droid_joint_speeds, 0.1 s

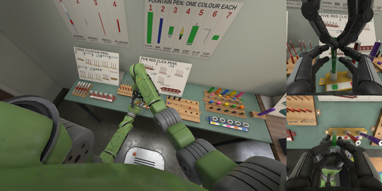R joints -38 25 33 41 137 124 -97, 507 136 147, 0 0 -100, 3 -100 0, 9, tips 18 -12 147, 18 13 146, -18 7 146, -18 -4 146. L joints -8 -17 -5 88 -9 27 86, 517 136 102, 99 -15 -2, -15 -99 0, 25, tips 19 20 146, 18 -21 146, -18 -21 147, -18 20 146. Torso joints 806. Base. Camera 99 16 840, 51 11 -86, 22 -98 0

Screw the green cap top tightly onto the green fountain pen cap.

[0.00, 0.00, 0.00, 0.00, 0.00, 0.00, 0.00, 1.00, 0.000, 0.000, 0.000, 0.000, 0.006, 0.010, 0.000, 0.000, 0.000, 0.000, 0.000, 0.000, 0.00, 0.00, 0.00, 0.00, 0.00, 0.00, 0.00, 0.80, 0.000, 0.000, 0.000, 0.000, 0.000, 0.000, 0.000, 0.000, 0.000, 0.000, 0.000, 0.000, 0.000, 0.000, 0.000, 0.00]
